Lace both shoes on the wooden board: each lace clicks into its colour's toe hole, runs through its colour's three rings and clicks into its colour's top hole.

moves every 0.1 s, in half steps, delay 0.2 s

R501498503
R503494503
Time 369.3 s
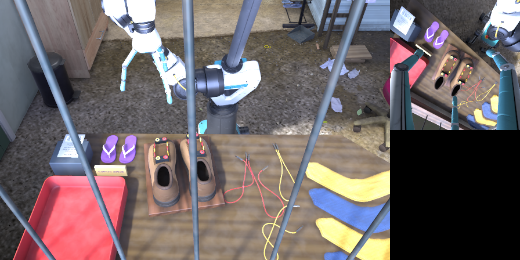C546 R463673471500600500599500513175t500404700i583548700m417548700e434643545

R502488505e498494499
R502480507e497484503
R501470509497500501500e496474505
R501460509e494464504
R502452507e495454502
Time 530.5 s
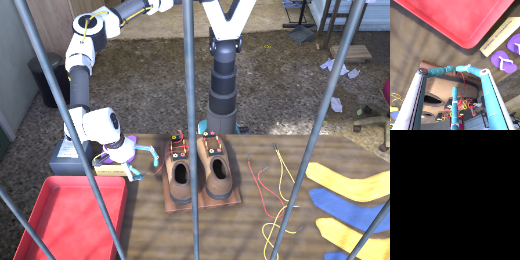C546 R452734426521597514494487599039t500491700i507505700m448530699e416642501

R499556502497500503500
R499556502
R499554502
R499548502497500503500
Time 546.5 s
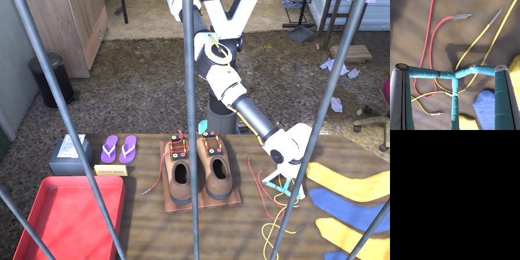C546 R574759422500600500600500503001t500492665i506503666m494503665e513657482

Rt500497501m497502501
Ri501500500
Rt500501500
Rt500501500i499500500
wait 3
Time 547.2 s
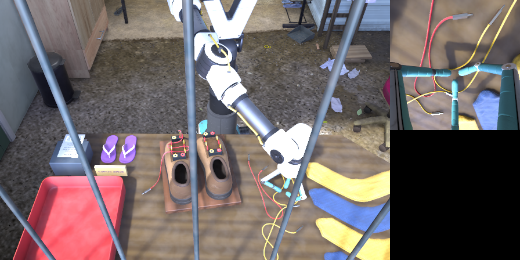C546 R574759422500600500600500503019t500484667i514508667m486508667e513657482

R501488503
R500476504
R503460514
R504452529502500501500
R508458563502498501500
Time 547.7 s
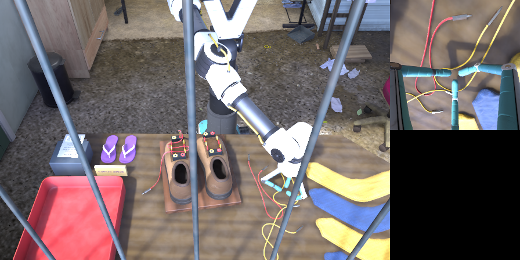C546 R574756422500600500600500502019t500484667i514508667m486508667e511655481

R509472594502496501500
R511482616500494500500e440460479
R512486623500494500500e457462483
R512488625502494501500
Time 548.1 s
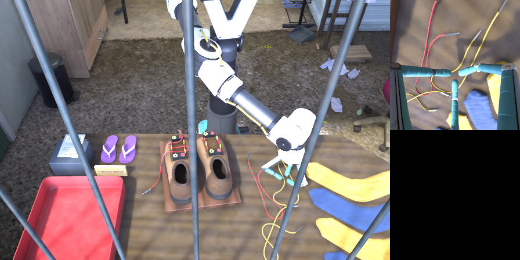C546 R575751435500600499600500504019t500484667i514508667m486508667e502648477

R514490624
R512490618502496501500
R511492609502496501500
R509492587502496501500
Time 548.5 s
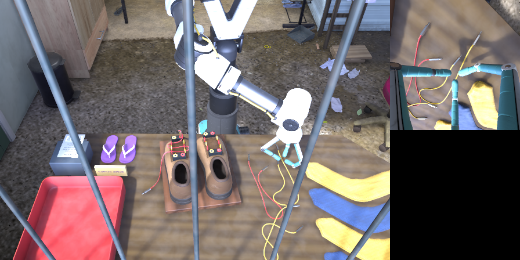C546 R577749455500600499600500507019t500484667i514508667m486508667e497642475

R506494562
R503496536
hold
hold
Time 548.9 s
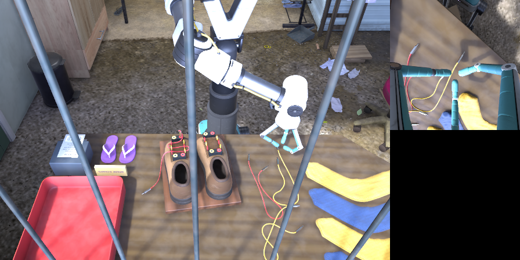C546 R578748467500600500600500509019t500484667i514508667m486508667e497640475

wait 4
R504498501
hold
R504500501
hold
